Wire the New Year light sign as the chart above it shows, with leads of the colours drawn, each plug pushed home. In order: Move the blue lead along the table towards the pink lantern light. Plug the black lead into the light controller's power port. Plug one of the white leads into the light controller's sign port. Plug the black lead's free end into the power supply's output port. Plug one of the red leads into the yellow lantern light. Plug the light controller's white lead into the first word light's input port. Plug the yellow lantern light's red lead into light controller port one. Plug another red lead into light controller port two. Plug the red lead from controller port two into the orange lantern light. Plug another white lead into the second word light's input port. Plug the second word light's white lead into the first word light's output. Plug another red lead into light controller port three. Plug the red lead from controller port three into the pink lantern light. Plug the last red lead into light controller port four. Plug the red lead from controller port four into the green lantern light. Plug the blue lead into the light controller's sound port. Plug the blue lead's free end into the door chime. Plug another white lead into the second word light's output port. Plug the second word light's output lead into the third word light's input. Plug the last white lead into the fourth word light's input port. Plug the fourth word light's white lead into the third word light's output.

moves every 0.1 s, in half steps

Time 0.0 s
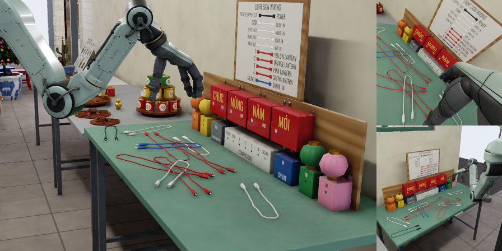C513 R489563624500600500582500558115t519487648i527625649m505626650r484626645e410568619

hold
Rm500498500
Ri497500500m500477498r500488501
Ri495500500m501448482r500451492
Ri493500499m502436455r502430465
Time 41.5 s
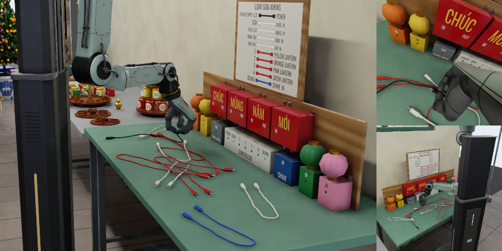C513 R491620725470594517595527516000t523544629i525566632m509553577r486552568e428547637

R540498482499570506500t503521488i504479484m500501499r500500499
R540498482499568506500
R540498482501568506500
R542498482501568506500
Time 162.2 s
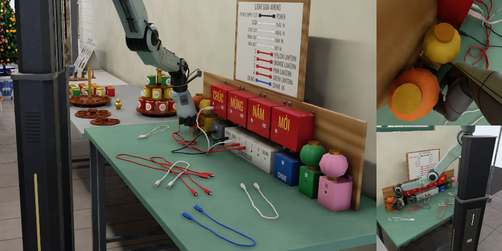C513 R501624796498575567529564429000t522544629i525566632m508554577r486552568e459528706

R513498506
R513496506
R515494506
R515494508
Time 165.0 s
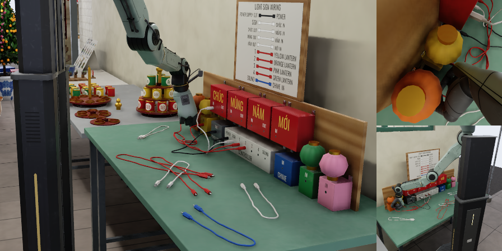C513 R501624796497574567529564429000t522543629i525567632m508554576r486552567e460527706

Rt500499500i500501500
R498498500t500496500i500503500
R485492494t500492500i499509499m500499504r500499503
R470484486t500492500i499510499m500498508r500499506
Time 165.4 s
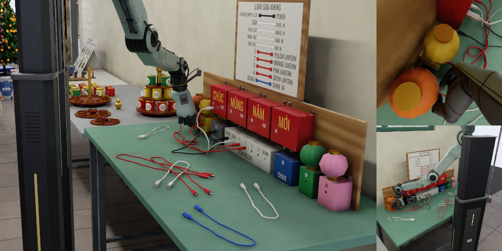C513 R499623796497575567529564429007t522537629i524573631m508553578r486551569e459529705

R457476480t500496500i499506499m500498509r500499506
R448470479t500501500m500500508r500499507
R446470479t500502500m500500506r500499506
R451474481r500498505
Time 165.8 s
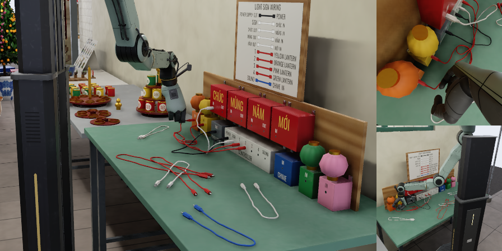C513 R488616791498575567529564429009t522536629i523577631m508552588r486550578e452536695

R459478484
R466482487
R481490493
hold
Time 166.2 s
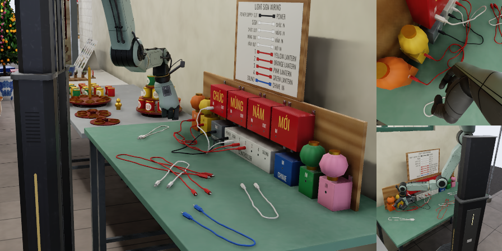C513 R483613788498575567529564429009t522537629i523577631m508552589r486548579e448539689

hold
hold
hold
hold
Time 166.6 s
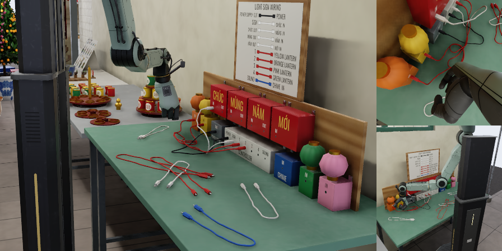C513 R483614789498575567529564429009t522537629i523577631m508552589r486548579e448539689

hold
hold
R487500480498496500500
R473502455498494500500
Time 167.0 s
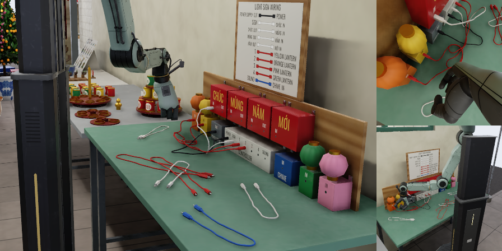C513 R481614786496575566530564429009t522537629i523577631m508552589r486548579e447540688

R464502431498490500500
R461502413498484500500
R469504399498480502500
R485504395498478502500
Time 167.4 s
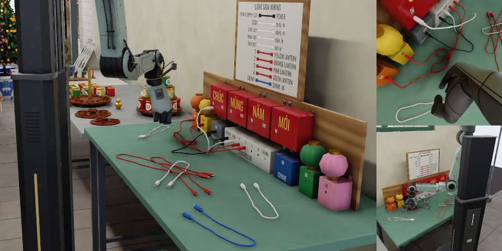C513 R473614766488576564538563432009t522537629i523577631m508552589r486548579e442546669

R507504396496478501500
R527504397496478501500
R542504401496476501500
R553502405496476499500
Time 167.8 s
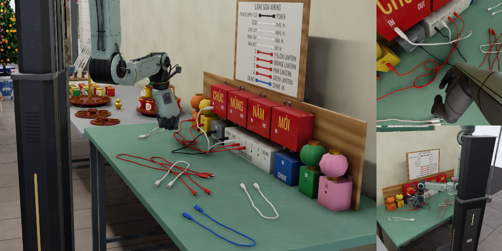C513 R479615744476578558550561439009t522537629i523577631m508552589r486548579e437548651

R557502407496476499500
R557502407496474499500
R557502409493474497500
R557502409493474495500
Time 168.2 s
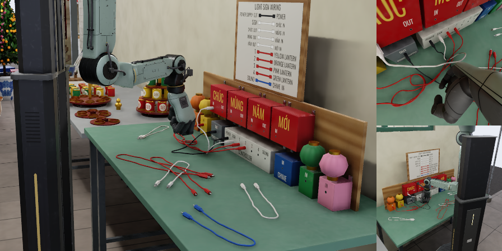C513 R492615723466579550562559448009t522537629i523577631m508552589r486548579e432548644

R557502409493474495500
R557502407493474495500
R555502407493474495500
R555502407493474493500
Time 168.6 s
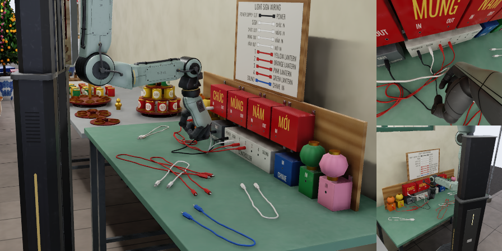C513 R503615702459582540573556460009t522537629i523577631m508552589r486548579e429548644

R553502405493474491500
R551502404492474489500
R547502404492474489500
R544502403494474487500
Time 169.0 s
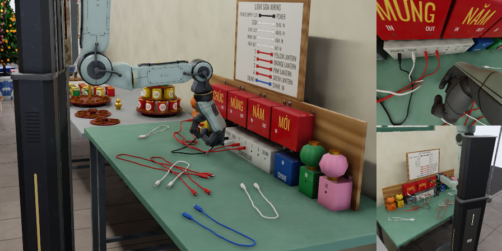C513 R514616681458586528583549474009t522537629i523577631m508552589r486548579e428548646

R542502401494476485500
R540502399495478482500
R536502398495478480500
R529502397497478478500
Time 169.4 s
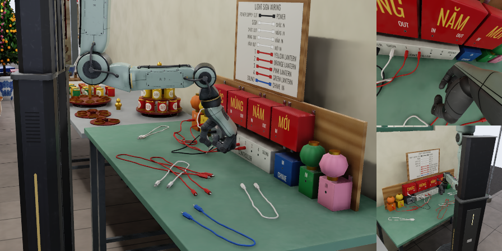C513 R522616658466592520592537489009t522537629i523577631m508552589r486548579e428548649

R526502399499480478500
R522502402499482478500
R520502402501484478500
R518504404501486478500
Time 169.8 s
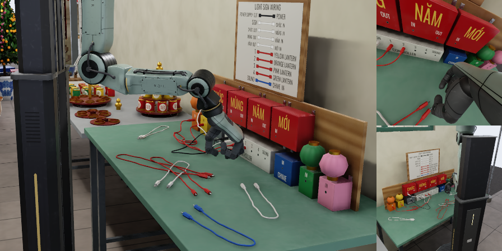C513 R528617636479596518598521502009t522537629i523577631m508552589r486548579e429548651

R525508407502486475500
R533514408506486473500
R544520417508488471500
R549526434510492472500
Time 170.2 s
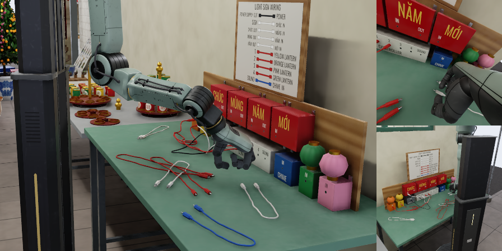C513 R537620618498597523599500512009t522537629i523577631m508552589r486548579e439548647

R547524451507494479500
R544518467502498488500
R532510483
R514504496
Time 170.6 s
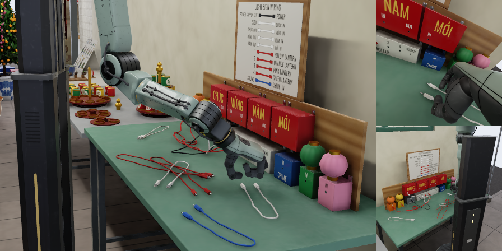C513 R545624612505597525599492514009t522537629i523577631m508552589r486548579e448547639

R502500500
hold
hold
hold
hold
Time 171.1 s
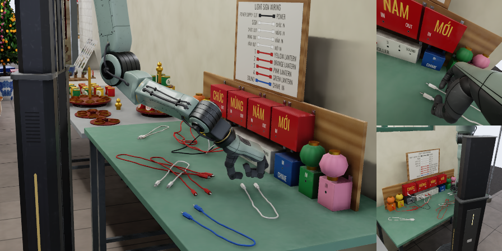C513 R545624612505597525599492514009t522537629i523577631m508552589r486548579e448547639

R498514512
R497528523500502500500
R495536523
R496536517500502498500
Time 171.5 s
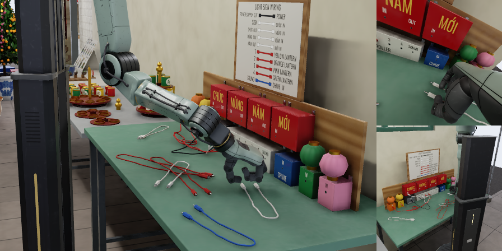C513 R544629615505597525599492513009t522537629i523577631m508552589r486548579e448547640

R499530510
R501522504
R500512500
hold
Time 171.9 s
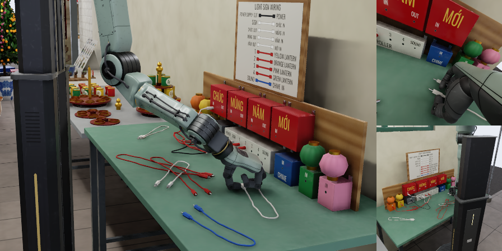C513 R545634617506597525599491512008t522537629i524576630m508552589r486548579e448547640

hold
hold
Rt500502500i500497501
R500504498t500504500i500495501
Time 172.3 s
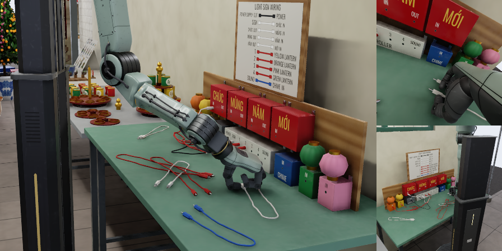C513 R545634617506597525599490512007t522538629i523576631m508552589r486548579e448547640

Ri501495500
Ri501494500
Ri501495500
Rt500502500i500495500
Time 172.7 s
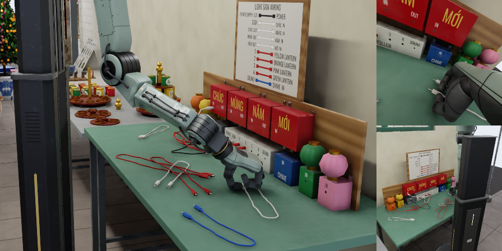C513 R545634616507597525599490512000t522541629i525568631m508552589r486548579e449547640

Rt500503500i500495500
Rt500504500i500495500
Rt500503498i500497498
Rt501511494i502490494m500500497r500501497
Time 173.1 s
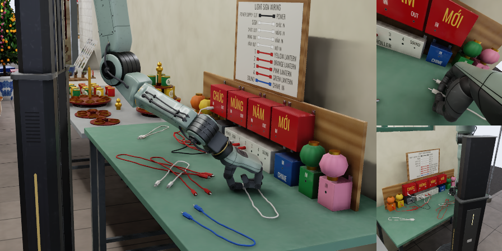C513 R544634616506597525599491512000t522542629i525566631m508552589r486548579e449547640

Rt503518489i504484488m500500496r500500496
Rt503520488i504482487
Rt503521489i505480486m500500496r500500497
Rm500500496r500500497
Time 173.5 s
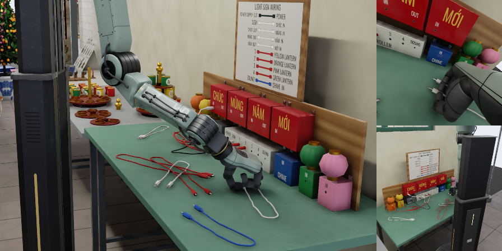C513 R544634616506597525599491512000t523544628i525566631m508552584r486549575e449547640

Rt502518491i504481488m500500496r500500497
Rt502519490i504480486m500500496r500501497
Ri505479485m500500496r500501497
Rt502520489m500500496r500501497
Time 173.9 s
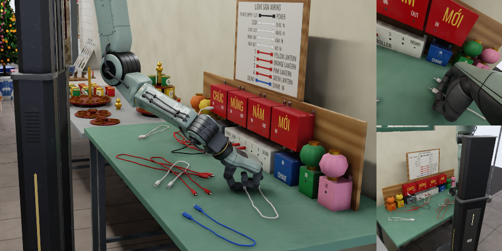C513 R544634616506597525599491512000t523544628i525566631m508552578r486550571e449547640

R500498502m500501497r500501497
R503478510500506502500
R509456521501512504500t502518490i504480486m500502499r500501498
R510440541499518504500t502514493i504483489m500501499r500502498
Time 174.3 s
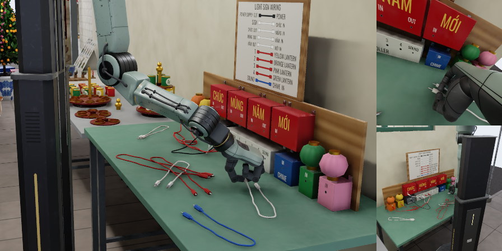C513 R546628619505597525600493506000t523544628i525566631m508554576r486551568e446548643

R508436557499524504500t502516491i504482487
R505446564501528504500t502519490i504480485r500501500
R503456564501528504500i505479485
R501464561501528504500
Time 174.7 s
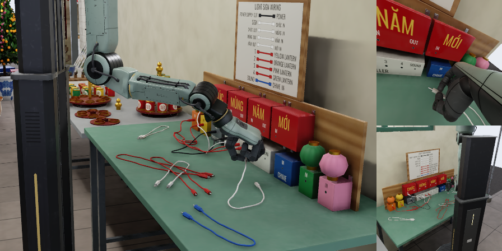C513 R547616633507597522599497485000t523544628i525566631m508554575r486552567e434548650

R498468557503526506500i505479484
R494470555503526506500
R492472556503528506500
R492476558503528506500
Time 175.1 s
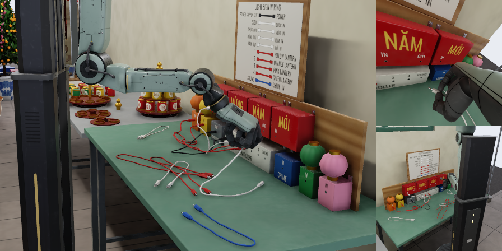C513 R545610646507597522594501465000t523544628i525566631m508554575r486552567e427548650

R492478558503528506500
R490480558505528505500
R487482563505530505500
R484484567505532505500
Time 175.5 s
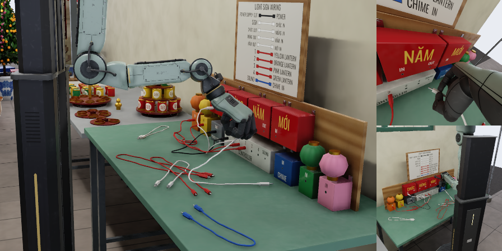C513 R543605659509597522583505444000t523544628i525566631m508554575r486552567e425548648

R480488570505532505500
R476490574505534505500
R473490581505536507500
R468492584507536507500
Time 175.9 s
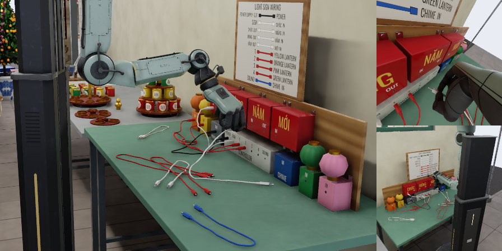C513 R537603676512597522565509424000t523544628i525566631m508554575r486552567e429548646

R464492586507534507500
R462492588507532507500
R467494590507530507500
R473498593507524507500
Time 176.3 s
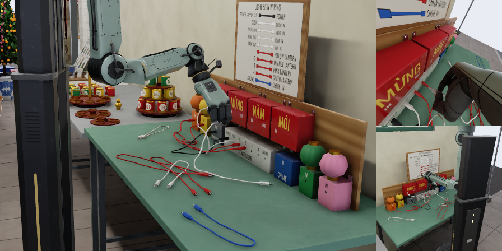C513 R530601695515596523544514412000t523544628i525566631m508554575r486552567e437548650

R483502593505518505500
R492504586505512505500
R500504571
R505502548
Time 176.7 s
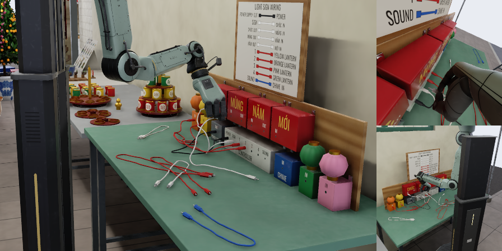C513 R528602712516596524537517409000t523544628i525566631m508554575r486552567e446547660

R503502522t502518491
Rt501516493i504481485
Rt501511495i504484488m500500499r500500499
Rt500507498i503488491
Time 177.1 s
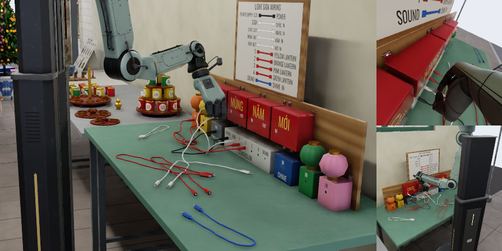C513 R529602714515596525538518409000t523544628i525566631m508554575r486552567e448547662

hold
hold
hold
hold
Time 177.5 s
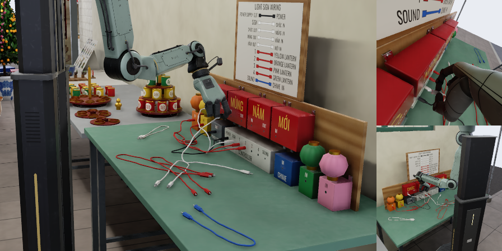C513 R529602714515596525538518409000t522543630i531564630m508554574r486552566e448547662

Rt502509496i496491494m500500501r500500501
R500500500500502500500
R504500501500506498500
R509500505501510496500
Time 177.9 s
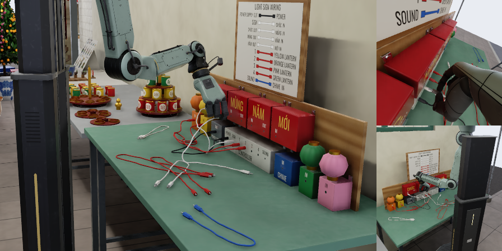C513 R529602714516596524535517408000t522543629i527565631m508554575r486552567e448547662

R509500507501514494500
R509502505501516494500
R508502503501514494500
R508500503501510496500
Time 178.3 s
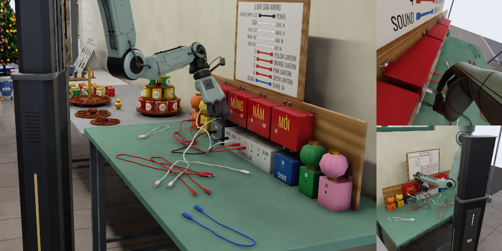C513 R532602715523594523526517405000t522543629i527565631m508554575r486552567e450546665

R507498505
R507500503t503509496
R508502503
R506500501
